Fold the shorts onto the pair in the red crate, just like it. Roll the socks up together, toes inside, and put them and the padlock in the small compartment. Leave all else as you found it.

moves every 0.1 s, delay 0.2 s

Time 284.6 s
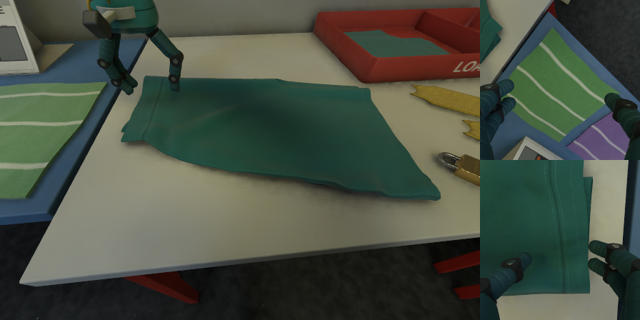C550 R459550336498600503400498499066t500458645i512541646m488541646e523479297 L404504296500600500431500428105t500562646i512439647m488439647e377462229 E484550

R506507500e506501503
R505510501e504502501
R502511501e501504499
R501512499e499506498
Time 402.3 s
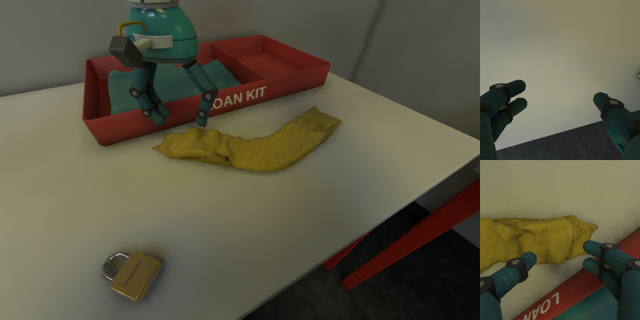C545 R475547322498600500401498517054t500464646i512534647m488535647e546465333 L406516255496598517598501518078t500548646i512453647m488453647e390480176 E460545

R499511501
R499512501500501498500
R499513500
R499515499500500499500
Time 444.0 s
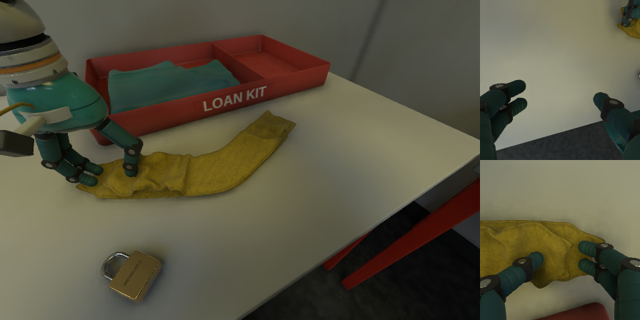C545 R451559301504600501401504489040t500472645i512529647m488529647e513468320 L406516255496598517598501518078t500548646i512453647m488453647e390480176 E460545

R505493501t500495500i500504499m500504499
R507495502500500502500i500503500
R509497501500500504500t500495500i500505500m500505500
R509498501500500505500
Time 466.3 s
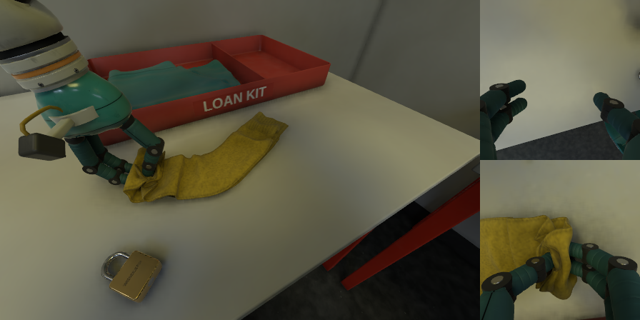C545 R462559301519598502402519489007t500489643i512513645m488513645e513464320 L406516255496598517598501518078t500548646i512453647m488453647e390480176 E460545

R502500500500500498500t500506499i500494499m500495499
R502500500500500498500t500509496i500492497m500492497
R502500500t500510496i500491497m500491497
R502500500t500510496i500491497m500491497
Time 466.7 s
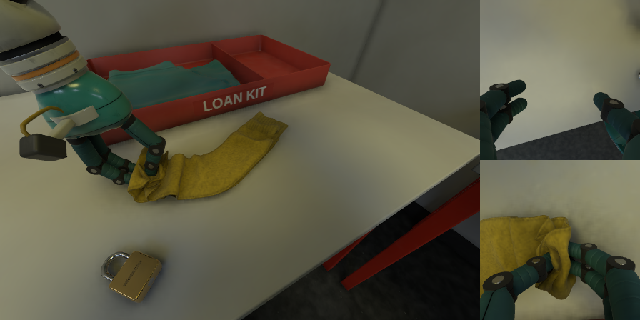C545 R463559301522598503403522489005t500490643i512511645m488512645e512464319 L406516255496598517598501518078t500548646i512453647m488453647e390480176 E460545

hold
Rm500491497
Rt500511495i500490496
Rm500490496
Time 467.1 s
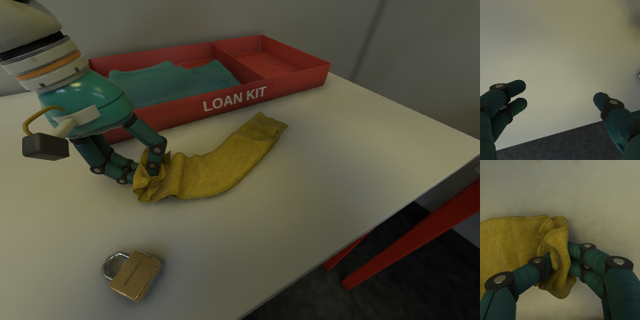C545 R464559301523597503403523489003t500491643i512510645m488511645e512464319 L406516255496598517598501518078t500548646i512453647m488453647e390480176 E460545

R500497500500500503500
R501494500500500506500
R503492501499500509500
R504491500499500511500
R505490500498500513500e525486513
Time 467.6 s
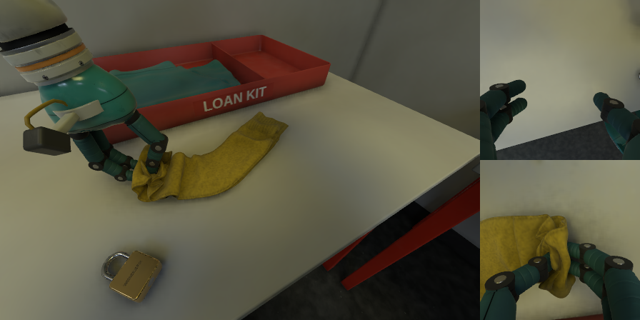C545 R464557301517599503402517489003t500491643i512510645m488511645e515462321 L406516255496598517598500518078t500548646i512453647m488453647e390480176 E460545

R506491500498500514500
R508493500498500515500
R509494500498500515500
R509495501498500515500
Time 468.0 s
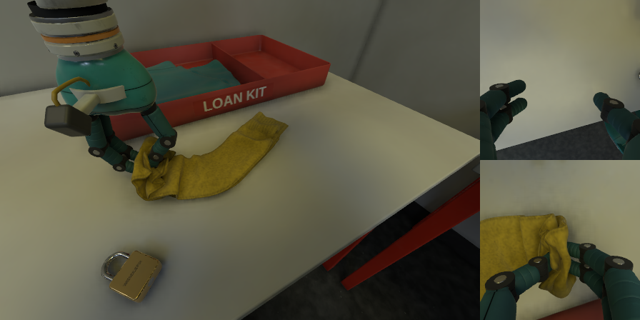C545 R466553301497600500401497489003t500491643i512511645m488511645e525457327 L406516255496598517598500518078t500548646i512453647m488453647e390480176 E460545

R509497501498500515500
R510498502498500515500
R511499502498500516500
R512501501498499516500
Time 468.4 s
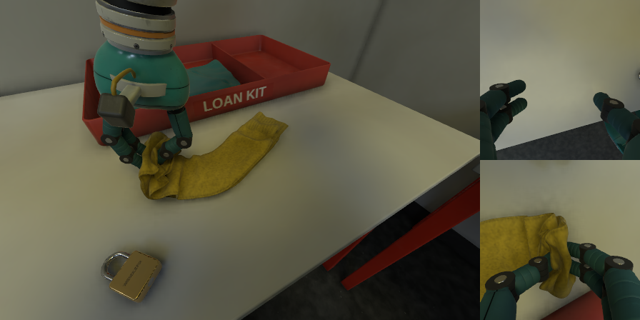C545 R470551301474596497404474489003t500491643i512511646m488511646e540456332 L406516255496598517598500518078t500548646i512453647m488453647e390480176 E460545

R513503501498499515500
R514504502499499515500
R513505502499499515500
R513507501498499514500
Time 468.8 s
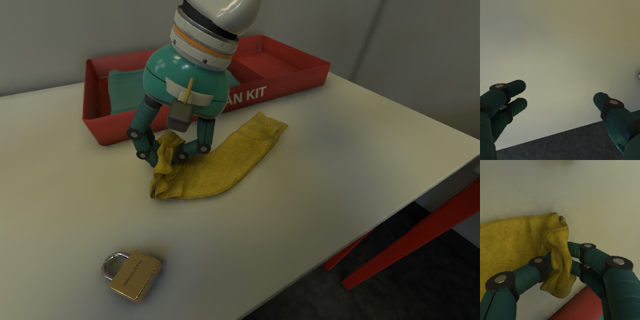C545 R474551302452588494413452490002t500492643i512511646m488511646e558461335 L406516255496598517598500518078t500548646i512453647m488453647e390480175 E460545

R512508501498498512500
R509507502499499510500
R506506501499499507500
R504504500
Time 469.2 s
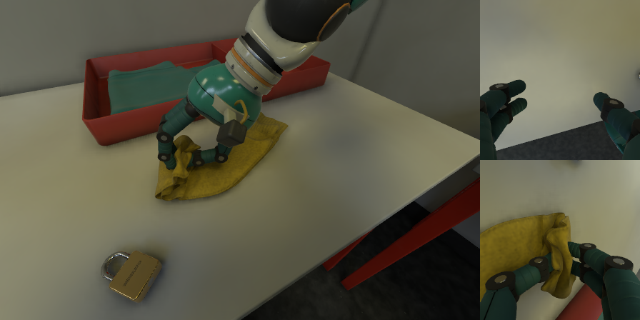C545 R479554302436577491424436489002t500492642i512511646m488511646e574469333 L406516255496598517598500518078t500548646i512453647m488453647e390480175 E460545

R501501501500500501500
hold
hold
R501500500501500495500t500508497i500490496m500490496
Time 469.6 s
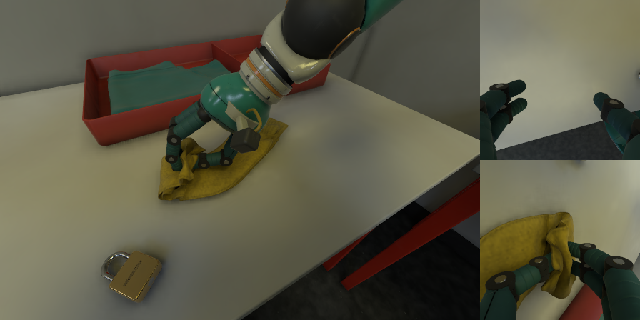C545 R481555303433573490427432489002t500492642i512511646m488512646e579473332 L406516255496598517598501518078t500548646i512453647m488453647e390480176 E460545

R502500500502500489500m500491496
R502500500502500486500t500504499i500493498m500494498e471475506
R502500500502500485500t500497501i500499499m500499499
R503500501502500486500t500493502i500503500m500503500
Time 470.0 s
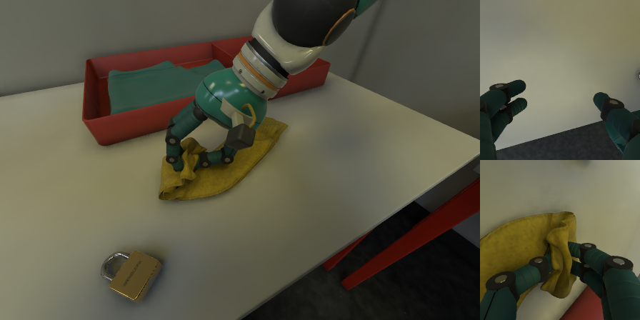C545 R481555303441580491421440488002t500492643i512511646m488512646e575469333 L406516255496598517598501518078t500548646i512453647m488453647e390480176 E460545

R504500501502500486500t500491502i500506500m500505500
R503500500502500486500t500491502i500507501m500506501
R503500500502500486500m500505501
R503500500502500486500
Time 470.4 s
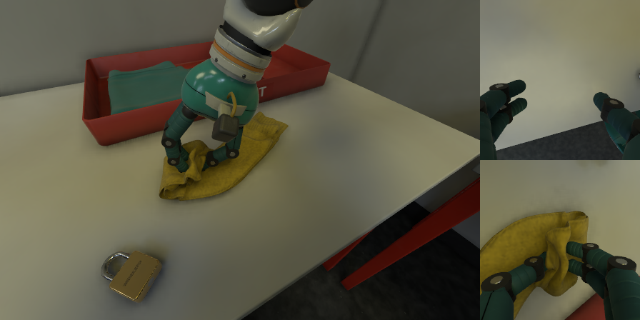C545 R483555303459591494410458486014t500484645i512515646m488515646e563460334 L406516255496598517598501518078t500548646i512453647m488453647e390480176 E460545

R503500500502500486500t500497500i500503500m500504500
R503500500502500486500
R504500501502500486500t500497500i500503500m500504500
R504499500502500487500t500497500i500503500
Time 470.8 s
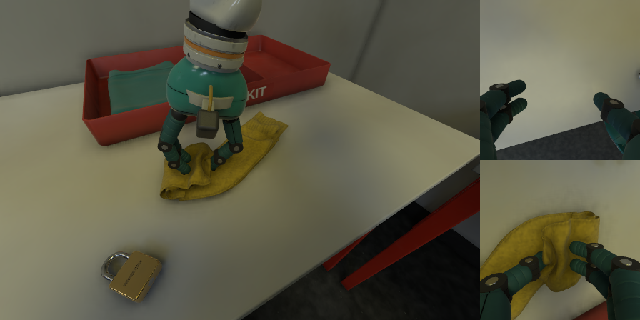C545 R485556303479598497403479485024t500479646i512520647m488520647e552454334 L406516255496598517598501518078t500548646i512453647m488453647e390480176 E460545

R503499500501500488500t500498500
R502500500501500492500
hold
hold
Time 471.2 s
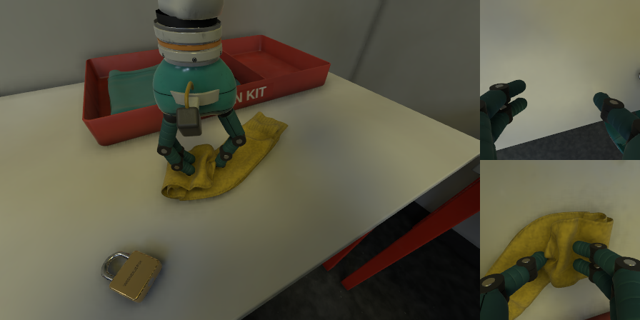C545 R487555303497600500401497485030t500476646i512523647m488523647e542452332 L406516255496598517598501518078t500548646i512453647m488453647e390480176 E460545

hold
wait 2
R500498500500500498500t500497500i500503500m500502500
R501495500500500495500t500496500i500504499m500504500e491493497
R499492500501500494500t500496500i500505500m500504500
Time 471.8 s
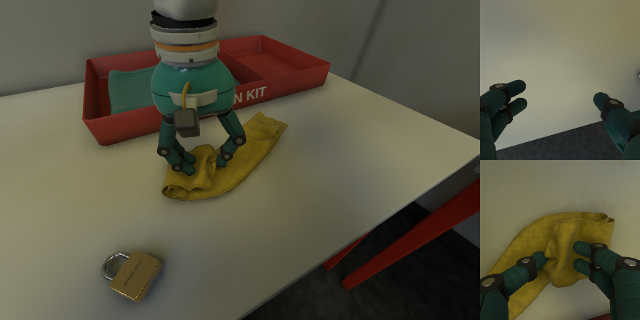C545 R487556303498600500401498485030t500476646i512523647m488523647e541452331 L406516255496598517598501518078t500548646i512453647m488453647e390480176 E460545

R497491499501500494500t500497500m500503500
R495490499501500494500t500497500i500503500m500504500
R492491499501500495500t500496500i500503500m500504500
R490492499501500496500i500503500m500504500
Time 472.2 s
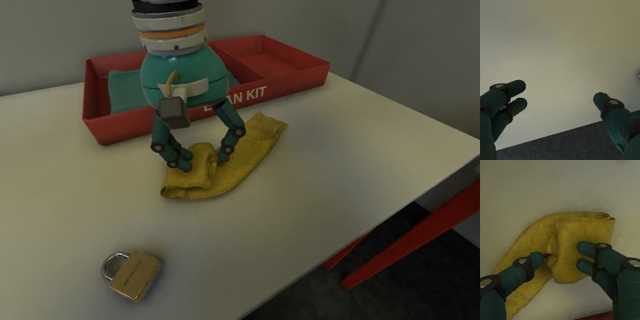C545 R487552303506600501401506485039t500472646i512528647m488527647e537449330 L406516255496598517598501518078t500548646i512453647m488453647e390480176 E460545

R489494499t500497500i500503500m500503500
R488497499500500498500t500497500i500503500m500503500
R488501498t500496500i500504500m500503500
R488504499500500498500t500497500
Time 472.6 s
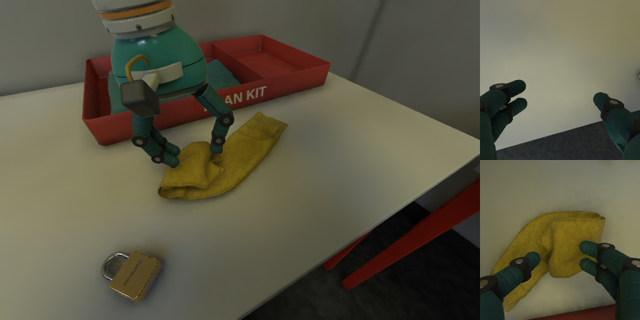C545 R483549303512599502402512485046t500468646i512531647m488531647e532447328 L406516255496598517598501518078t500548646i512453647m488453647e390480176 E460545

R488505500501501497500t500497500i500503500m500503500
R490507499501501496500
R492510499501500495500
R495512499
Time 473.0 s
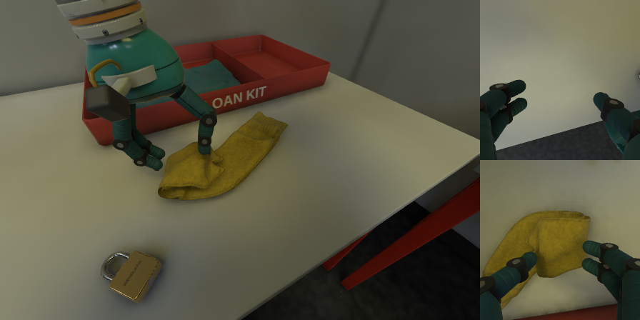C545 R478550302516599503402516486053t500464646i512534647m488534647e525450326 L406516255496598517598501518078t500548646i512453647m488453647e390480176 E460545

R497512500500500498500
R499512500
R500512500500500499500
R500507500
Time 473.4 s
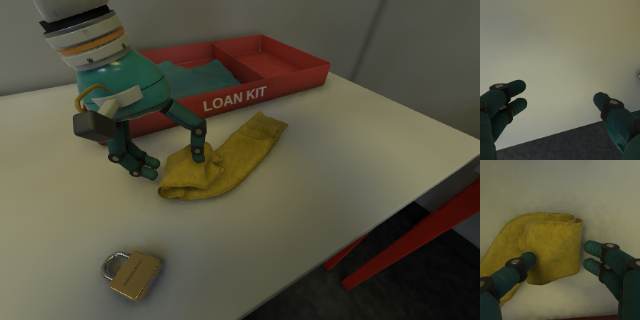C545 R476555302521598503403521486055t500463646i512535647m488535647e520454324 L406516255496598517598501518078t500548646i512453647m488453647e390480176 E460545

R500502500
hold
hold
R498498500501500494500t500499500i500501500m500501500
R497495499502500489500t500501500i500499500m500499500e479500487
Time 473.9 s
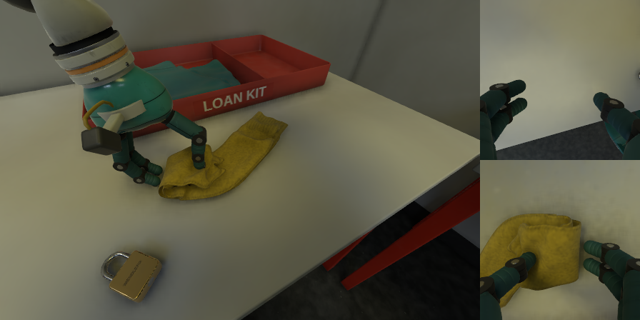C545 R476558302522598503404522486055t500463646i512535647m488535647e519457323 L406516255496598517598501518078t500548646i512453647m488453647e390480176 E460545

R496495498502500489500
R496497499501500492500t500504500i500497500m500496500
R497499499501500494500t500504499
R498500499501500495500t500503500i500497500m500497500
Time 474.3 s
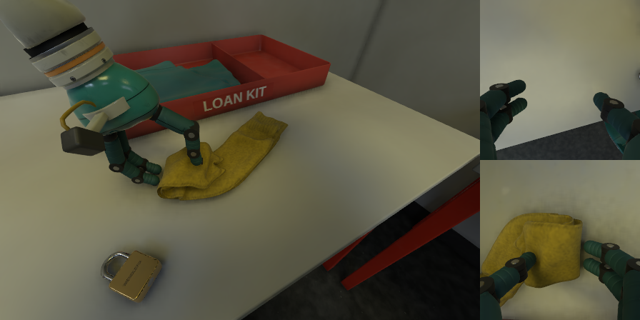C545 R475556302533594505407534487055t500464646i512535647m488535647e513457319 L406516255496598517598501518078t500548646i512453647m488453647e390480176 E460545

R498501499500500496500t500503500m500498500
R498502500500500497500t500508499i500494499m500494499
R499502500500500502500t500501500i500499500m500499500
R501504500499500508500t500504499i500496499m500495499
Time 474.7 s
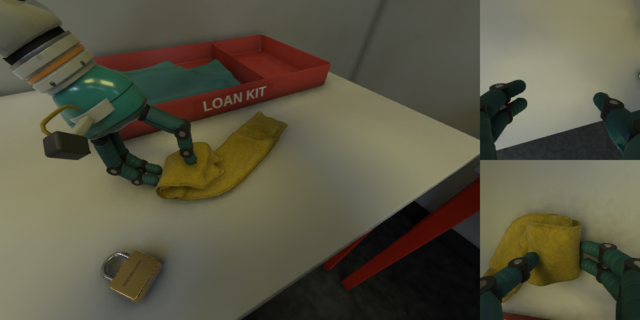C545 R474556301541591506410541487047t500467645i512532647m488532647e508460316 L406516255496598517598501518078t500548646i512453647m488453647e390480176 E460545

R502504501499500512500t500510498i500492499m500491499
R503504501499500512500t500516495i500487497m500487497
R502502500499500507500t500514496i500488497m500488497
R502501500t500511497i500490498m500490498
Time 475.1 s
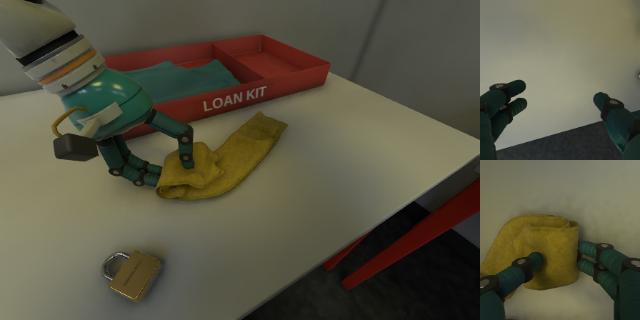C545 R474558301532594505406533486036t500474644i512527646m488526646e512459319 L406516255496598517598501518078t500548646i512453647m488453647e390480176 E460545

R502501500t500508499i500492499m500493499
R502501500500500499500m500494499
R502501500500500498500t500504500i500495500
R502500500500500497500i500497500m500497500
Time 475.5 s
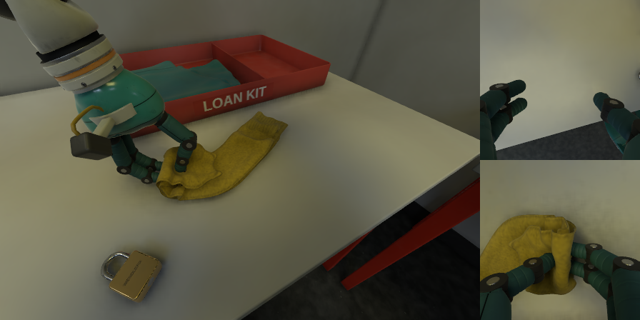C545 R475558302526596504405527486009t500488641i512515643m488513644e516458321 L406516255496598517598500518078t500548646i512453647m488453647e390480176 E460545

R502500500500500497500t500501501m500498501
R502501500501500496500t500503500i500497500m500497500
R502501500501500496500t500504499i500495499m500496499
R502500500500500497500t500506498i500494499m500494499
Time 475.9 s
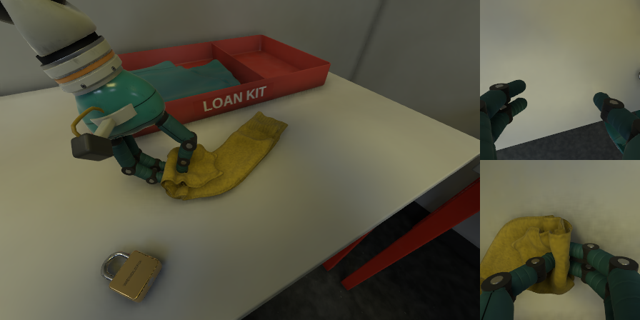C545 R475558302530595504406530486006t500489642i512513644m488512644e515458321 L406516255496598517598501518078t500548646i512453647m488453647e390480176 E460545

R502500501500500498500t500508497i500492498m500493498
R502500500500500498500t500509497m500492498
Rt500510496i500492497m500492497
R501499500i500491497
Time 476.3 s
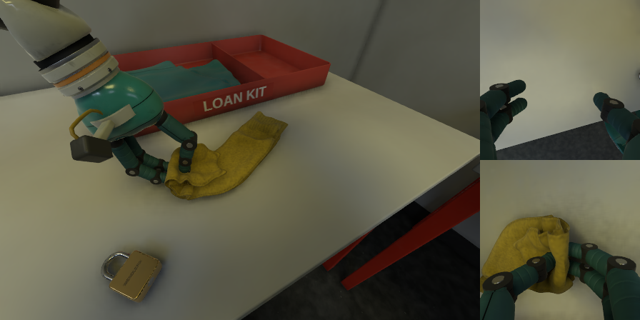C545 R476558302534594505407535487004t500490643i512512645m488510645e513459320 L406516255496598517598501518078t500548646i512453647m488453647e390480176 E460545

Rt500510496m500491497
hold
hold
Rt500511495
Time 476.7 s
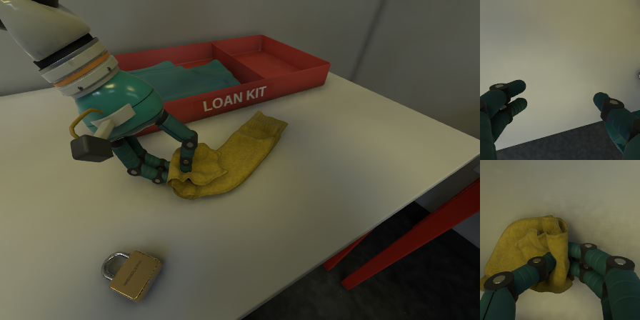C545 R477558302536593505408536486004t500490643i512511645m488510645e513459320 L406516255496598517598501518078t500548646i512453647m488453647e390480176 E460545

Ri500490496m500491496
R501498500500500502500
R501494500500499505500
R502490500499499509500
R503488500498499511500e521482510
R504487500498499512500
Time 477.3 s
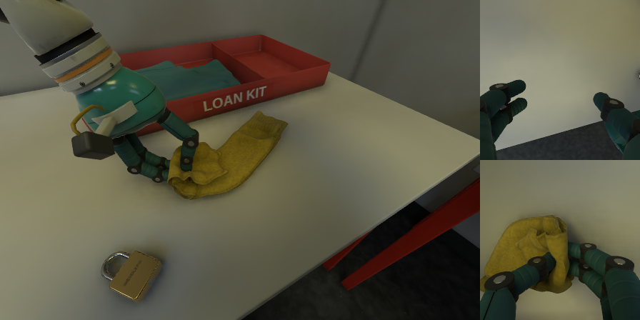C545 R477557302532595505407533486003t500490643i512511645m488510645e515457321 L406516255496598517598500518078t500548646i512453647m488453647e390480176 E460545

R505487500498499514500
R506490500497499514500
R507491501497498514500
R507492501497497514500
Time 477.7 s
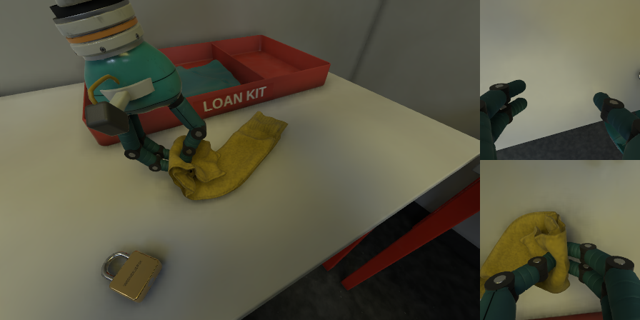C545 R478552302514599503402514484003t500490643i512511645m488510645e526450326 L406516255496598517598500518078t500548646i512453647m488453647e390480176 E460545

R509493500497496514500
R510494500497496514500
R511495501497496514500
R511497502497497514500
